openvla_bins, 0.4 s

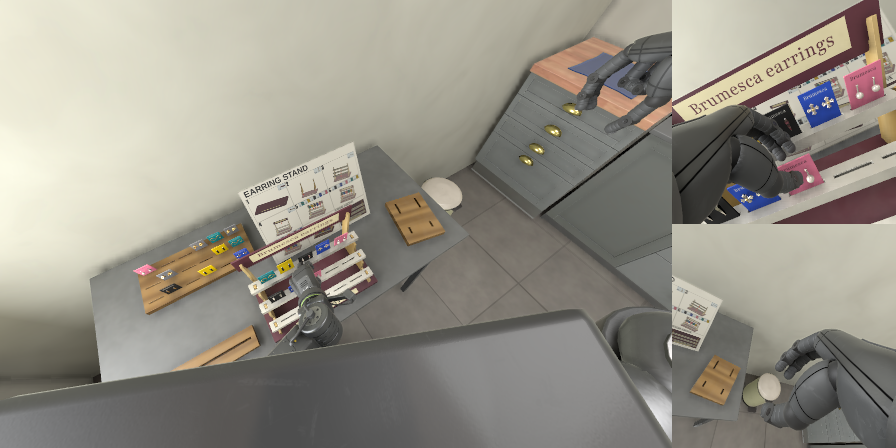R 351 -147 326, 0 51 86, -14 -85 50, 36, tips 13 15 104, 20 63 105, 5 63 105, -9 34 56, -18 32 50. L -63 137 673, 8 12 99, 59 79 -14, 19, tips 12 -23 105, 20 -56 105, 5 -55 105, -8 -34 55, -18 -33 50. Base. Camera 1575, 0 -51 -86

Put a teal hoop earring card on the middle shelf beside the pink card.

128 128 128 128 128 128 114 128 128 128 128 128 128 128 128 128 128 128 128 128 128 128 127 117 110 138 122 131 62 128 128 128 128 128 128 128 128 128 128 128 128 128 128 128 128 128 128
